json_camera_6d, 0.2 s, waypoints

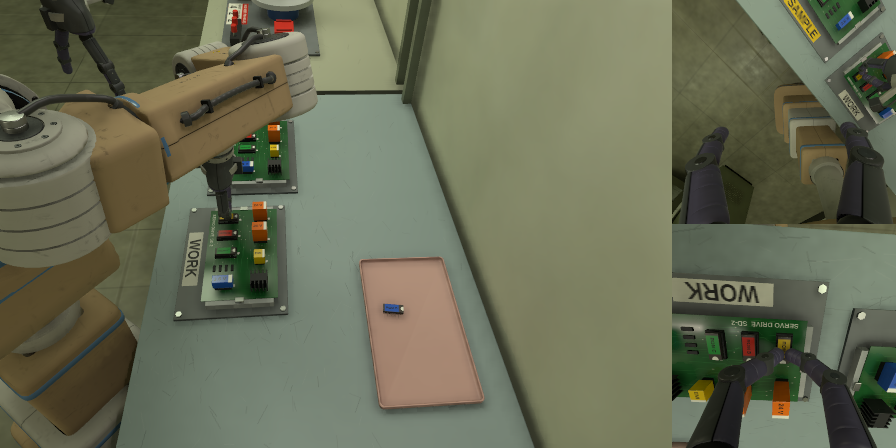R -218 -27 916, -6 67 74, -11 -75 66, 0, tips 0 -8 146, 0 9 147. L -426 -252 802, -5 67 74, 83 45 -34, 126, tips 0 75 146, 0 -74 147. Base. Camera 724, 5 -67 -74
{"right": {"position": [-0.218, -0.027, 0.916], "rotation": [-0.992, 0.045, -0.115, -0.110, -0.745, 0.658], "gripper": 0.000, "thumb": [0.000, -0.008, 0.146], "index": [0.000, 0.009, 0.147]}, "left": {"position": [-0.426, -0.252, 0.802], "rotation": [0.561, -0.595, 0.575, 0.826, 0.446, -0.344], "gripper": 0.126, "thumb": [0.000, 0.075, 0.146], "index": [0.000, -0.074, 0.147]}, "base": [0.000, 0.000, 0.000]}

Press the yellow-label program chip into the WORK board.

{"right": {"position": [-0.218, -0.023, 0.920], "rotation": [-0.992, 0.045, -0.115, -0.110, -0.745, 0.658], "gripper": 0.000, "thumb": [0.000, -0.006, 0.145], "index": [0.000, 0.006, 0.146]}, "left": {"position": [-0.426, -0.252, 0.802], "rotation": [0.561, -0.596, 0.575, 0.826, 0.446, -0.343], "gripper": 0.126, "thumb": [0.000, 0.075, 0.146], "index": [0.000, -0.074, 0.147]}, "base": [0.000, 0.000, 0.000]}
